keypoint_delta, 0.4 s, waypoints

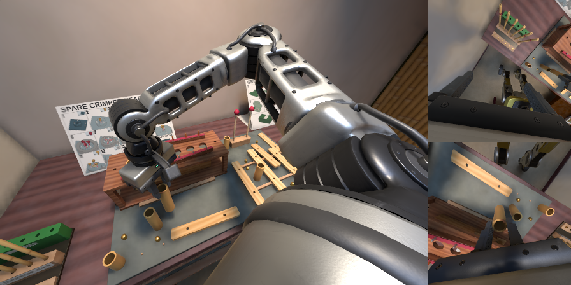R -140 337 212, 0 100 0, -44 0 -90, 29. L -440 67 -63, 0 100 0, 70 0 72, 110. Base. Head -46 40. Camera 521, 0 64 76, 100 0 0

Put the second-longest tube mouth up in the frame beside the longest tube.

R454387566493500491505500508 L500500500 B500500500 E500500
